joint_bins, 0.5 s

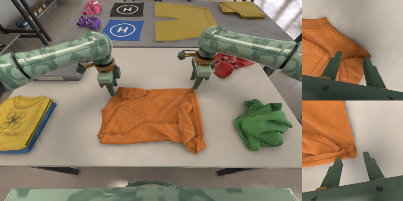R joints 89 34 -92 82 112 -97 -12, 559 -197 63, 0 1 -100, 100 0 0, 44. L joints 83 34 -84 91 110 -106 1, 522 164 64, -1 0 -100, 100 1 -1, 44. Torso joints 290. Base. Head 0 56. Camera 156 0 513, 56 0 -83, 0 -100 0

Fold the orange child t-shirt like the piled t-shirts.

126 121 126 129 124 131 135 102 123 128 128 126 122 132 125 103 128 128 128 128 128 128
